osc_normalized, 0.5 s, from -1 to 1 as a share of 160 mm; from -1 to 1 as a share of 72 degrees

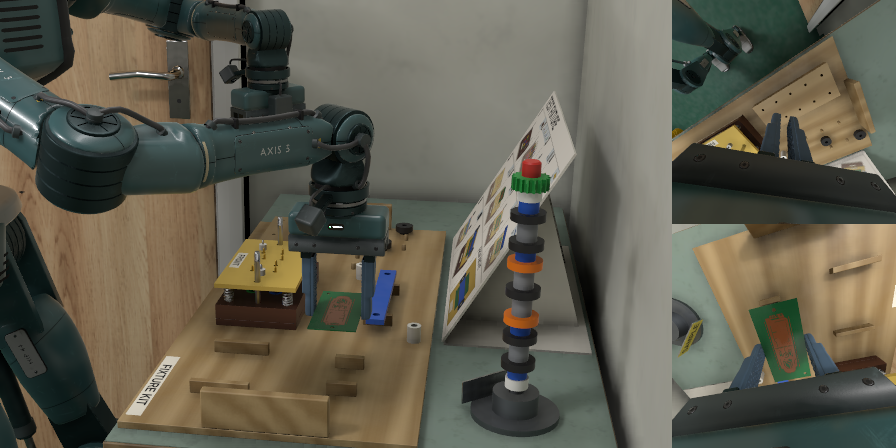R 525 -125 97, 0 0 -100, -100 2 0, 55. L 356 298 156, 1 -1 -100, 71 70 0, 11. Base. Camera 669 -1205 557, -13 94 -31, 99 14 1

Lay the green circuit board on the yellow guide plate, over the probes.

[-0.313, 0.518, 0.174, 0.000, 0.000, 0.000, 0.10, 0.000, 0.000, 0.000, 0.000, 0.000, 0.000, 0.80, 0.000, 0.000, 0.000]
